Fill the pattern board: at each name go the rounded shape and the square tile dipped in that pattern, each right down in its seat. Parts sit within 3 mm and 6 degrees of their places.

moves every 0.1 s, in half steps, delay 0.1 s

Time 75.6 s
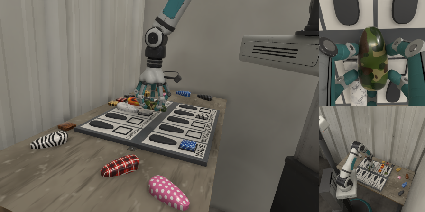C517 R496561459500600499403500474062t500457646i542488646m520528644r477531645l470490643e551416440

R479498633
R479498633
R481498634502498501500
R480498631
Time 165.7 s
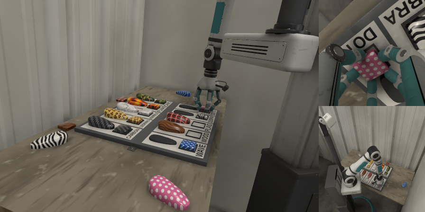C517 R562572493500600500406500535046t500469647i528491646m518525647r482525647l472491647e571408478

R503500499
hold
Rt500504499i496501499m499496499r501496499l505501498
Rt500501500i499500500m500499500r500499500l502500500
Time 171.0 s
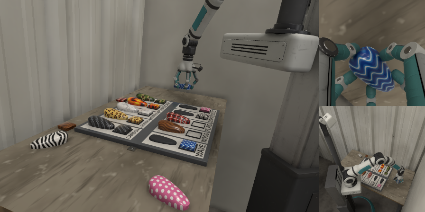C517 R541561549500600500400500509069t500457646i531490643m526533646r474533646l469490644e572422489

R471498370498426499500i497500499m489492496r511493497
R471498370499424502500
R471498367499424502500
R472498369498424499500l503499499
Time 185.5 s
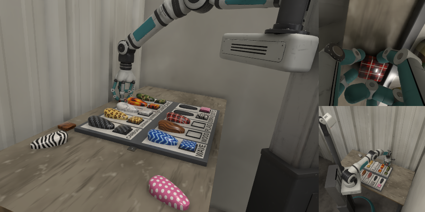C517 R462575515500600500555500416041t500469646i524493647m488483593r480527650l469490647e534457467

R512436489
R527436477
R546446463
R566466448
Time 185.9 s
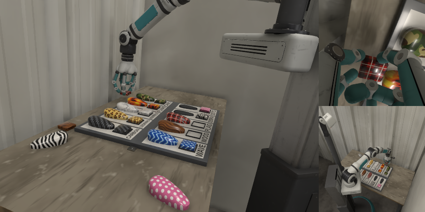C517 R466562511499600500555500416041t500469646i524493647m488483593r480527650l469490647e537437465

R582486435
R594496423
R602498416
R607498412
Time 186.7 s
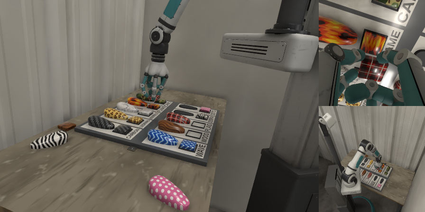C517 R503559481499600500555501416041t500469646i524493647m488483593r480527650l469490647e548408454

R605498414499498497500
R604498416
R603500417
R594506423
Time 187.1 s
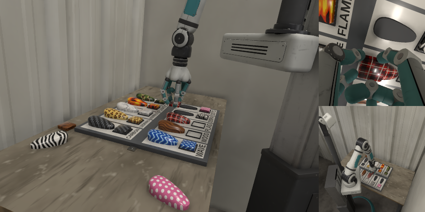C517 R525559462500600501555501417041t500469646i524493647m488483593r479527650l469490647e553399448

R582514435
R563530448
R546542463
R526540479
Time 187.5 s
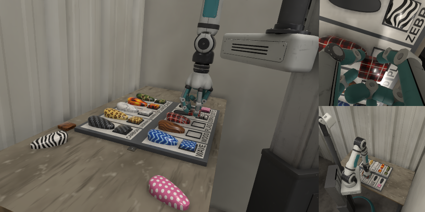C517 R542563448500600500555500417041t500469646i524493647m488483593r479527650l469490647e552399444

R513530492
R506516499
hold
hold
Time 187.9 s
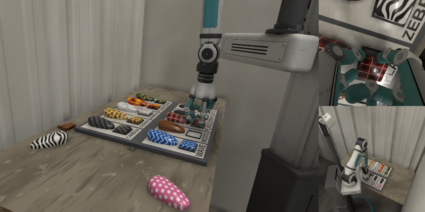C517 R546570445500600500555500417041t500469646i524493647m488483593r479527650l469490647e546405445

R501498498
hold
R502500501500504500500
R504502505500508500500
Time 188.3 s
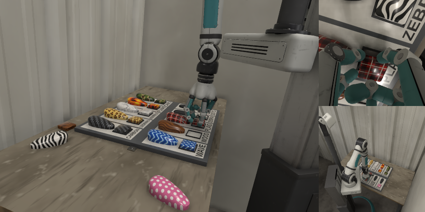C517 R546570445500600500555500417041t500469646i524493647m488483593r479527650l469490647e546405445

R503504507500508500500
R502504504499506502500
R502504501
R503504499500502500500
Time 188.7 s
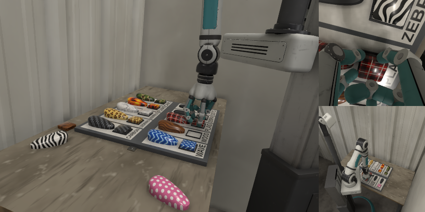C517 R546571446500600500551500414041t500469646i524493647m488483593r479527650l469490647e546406447

hold
hold
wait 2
R503500499
hold
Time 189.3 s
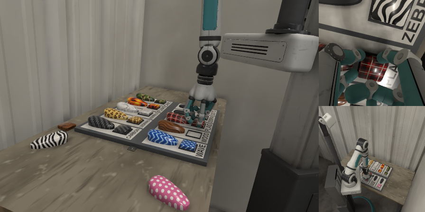C517 R546571446500600500550500413041t500469646i524493647m488483593r479527650l469490647e545407447

R502500501
hold
hold
hold
Rt500491500i504499500r497504500l495498500
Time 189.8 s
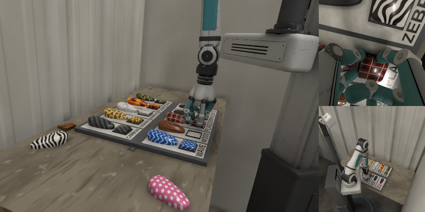C517 R546572447500600500550500413041t500469646i524493647m488483593r479527650l469490647e545407447

Rt500492500
Rt500492499r498503499
Rt500497500i504499499r497505500l495498500
Rt500501501i505498500r497504501l495498500
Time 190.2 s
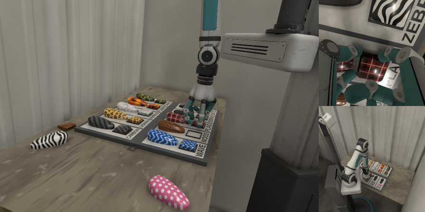C517 R546572447500600500550500413050t500461645i528492647m488483593r477531649l464488647e545407447

Rt500502501i505498501
Ri505498501l495498500
Rl496498500
Rl498499500
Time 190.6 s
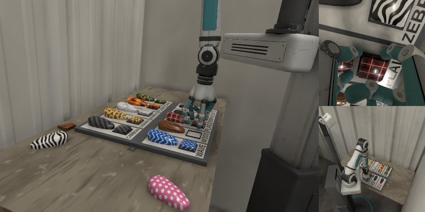C517 R546572447500600500550500414051t500462646i533491648m488483593r474534651l460487647e545407447

Rl501500500
Rl503501500
hold
R503496499
R503486499
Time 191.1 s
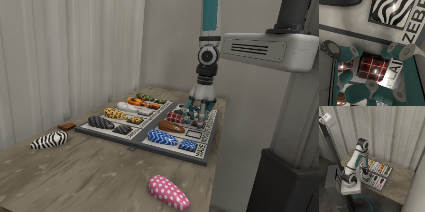C517 R546572447500600500550500413051t500463646i534490648m488483593r474534651l460487647e545407447

R503476499r500500499
R503462499t500498500i500499499r498504499
R501454498
R501456498t500497500r498504499
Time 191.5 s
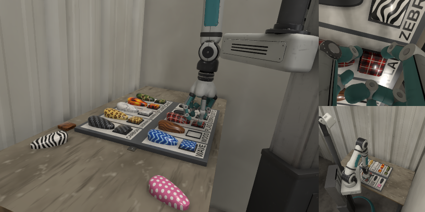C517 R546566447500600500550500414053t500462646i534490647m488483593r474535650l461487646e551400445

R501468498i501499500r498503499
R503482499r499502499
Rr500501499
Rr501500499
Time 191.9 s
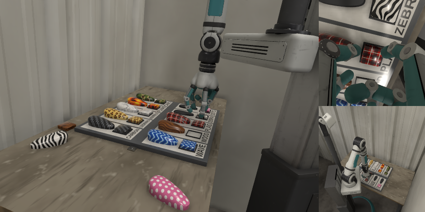C517 R546560446500600500550500414057t500460647i534489647m488483593r472538649l461487646e555396443

Rr501499499
Rr501499499 B499500500
Rr501498499 B493503500
Rr501499499 B482507500
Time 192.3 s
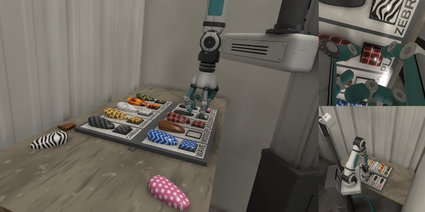C517 R546560446500600500550500413056t500459646i535489647m488483593r473537648l461487646e555396442

B469512500
B458516501
B451518501
B449519500
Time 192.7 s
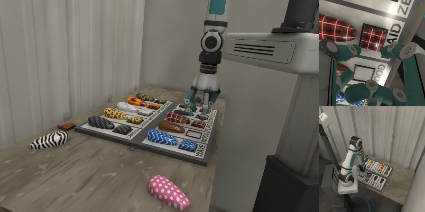C517 R544560434500600500550500414055t500459646i535489647m488483593r474536647l461487646e553396429

B452518500
B458516500
B467513500
B478508500
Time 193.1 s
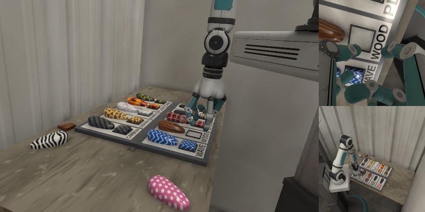C517 R542560409500600500550500414055t500459646i535489647m488483593r474537647l461487646e551396404

B491503501
hold
hold
hold
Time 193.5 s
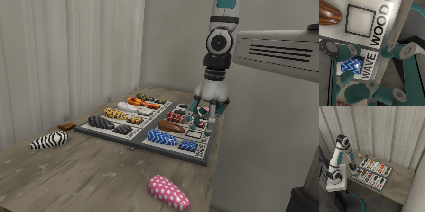C517 R542560405500600500550500414055t500459646i535489647m488483593r474537647l461487646e551396402

hold
hold
hold
hold
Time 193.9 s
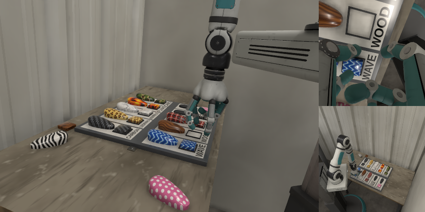C517 R542560406500600500550500414055t500459646i535489647m488483593r474537647l461487646e551396402

hold
R496494495500506500500t500499500i505498500m516523539r501497500l499500500
R486490488500516500500t500495500i508497500m534548552r499500500l496499500
R470486477500528500500t500492500i511496500m535549546r497503500l492497500
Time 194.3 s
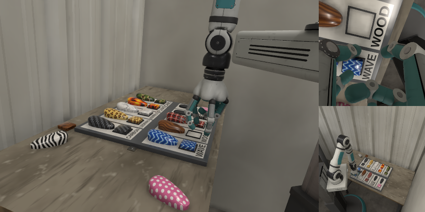C517 R541559405500600500547500412050t500459647i537488647m492489612r474536647l461487647e551395400

R456486468500542500500t500490500i512496500m528539521r495507500l490497500
R443492455500556500500t500492500m519526506l492497500
R432496443500566500500
R432498433500572500500
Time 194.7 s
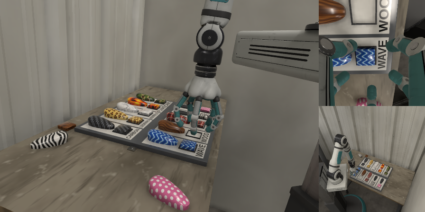C517 R530558397501600500515500401082t500449647i549484647m527537646r470541647l451484647e548395391

R437498429499574502500
R445500425499576502500
R451500422500578500500
R460498420500578500500
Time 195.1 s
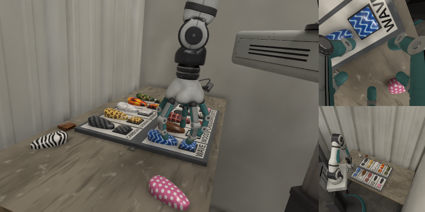C517 R518558384500600500467500406088t500447647i550484647m531542646r469542647l450484647e545397382

R468498418499580502500
R480500419499582502500
R487504422499582502500
R493516431499580502500
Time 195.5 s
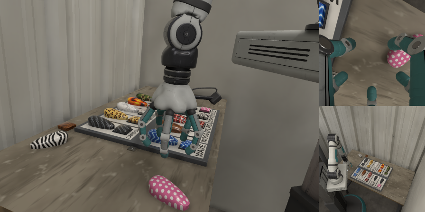C517 R510558366500600501420501440088t500447647i550484647m531542646r469542647l450484647e543399370

R499530440497574501500
R503542452497562501500
R504550465500548500500
R503552478500532500500
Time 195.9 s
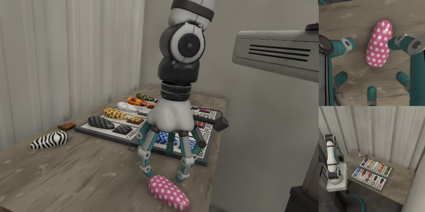C517 R509565351500600500400500495089t500447647i550484647m531542646r469542647l450484647e538407359

R502550489499516502500
R502540497497506501500
R503528499
R502516501
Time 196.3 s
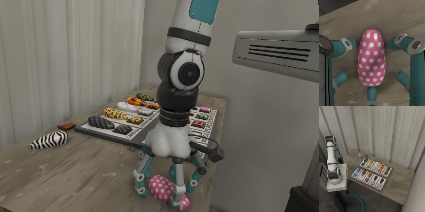C517 R509575349500600500400500506089t500447647i550484647m531542646r469542647l450484647e533414356

hold
hold
hold
hold
hold
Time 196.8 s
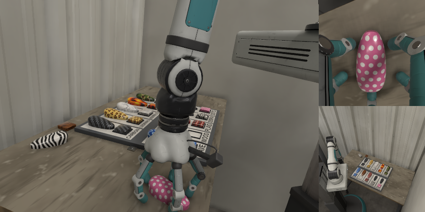C517 R509577349500600500400500506089t500447647i550484647m531542646r469542647l450484647e533415356

R502500504
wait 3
Rt500502500i498501500m499498500r501498500l502501500
Rt500506500i495502500m497496500r503495500l505502500
Rt500509500i491503500m495493500r505492500l508503500
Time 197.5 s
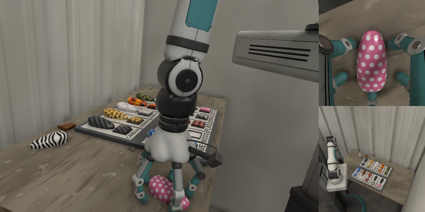C517 R509577349500600500400500506087t500448647i549484647m530542646r470542647l451484647e533415356

R502498501t500511500i489504500m494491500r507490500l511503500
Rt500511500i489504500m493491500r506491500l511503500
Rt500503499i495501498m498497499r503496498l504501499
Rt500506497i489502496m496495497r507491496l507502497
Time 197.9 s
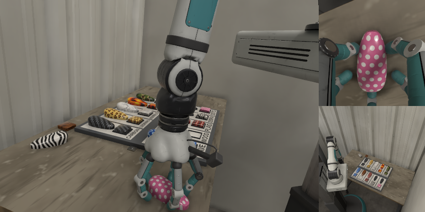C517 R509577349500600500400500506071t500457647i542487648m525534646r474536647l460487647e533415356

Rt500509496i484503494m494492496r511486494l510503496
R501496503i485503496r510487495
R501482503i486502496l506502498
R503464507m499498500l502501500
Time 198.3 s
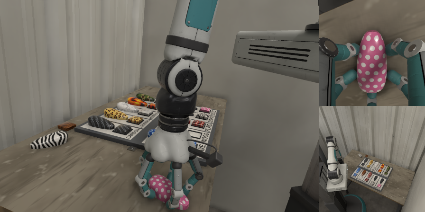C517 R509576349500600500400500506063t500457646i541488646m519527643r474535646l469490643e533414357

R506446521l501501499
R509438540500498500500i486501496
R515444568500496500500
R520458593500494500500
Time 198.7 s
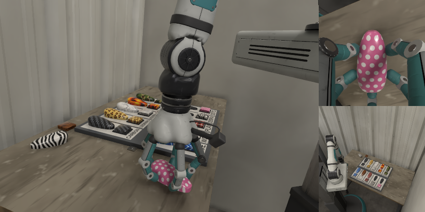C517 R510565355500600499400500505063t500457646i541488646m520526644r475535646l469490643e540403364

R524478615500492500500
R527494629503492499500
R527500636503492499500i486500496m498499499
R529500637500490500500
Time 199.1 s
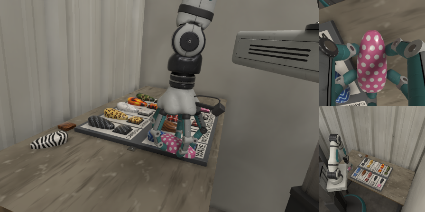C517 R516561380500600500400500499063t500457646i541488646m520526644r475535646l469490643e542400383

R530500638500490500500
R530500638503492499500
R530500638503492499500
R529498637502490501500
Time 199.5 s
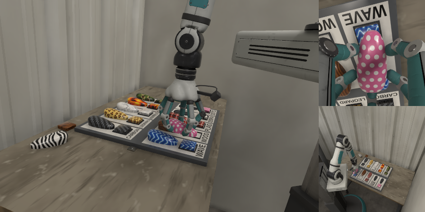C517 R522561410500600499400500492063t500457646i541488646m519526643r475535646l469490643e547400403

R529498637502490501500i486499497m498499499l502502500
R529500637503492499500
R529500637501492498500
R529500637501490498500
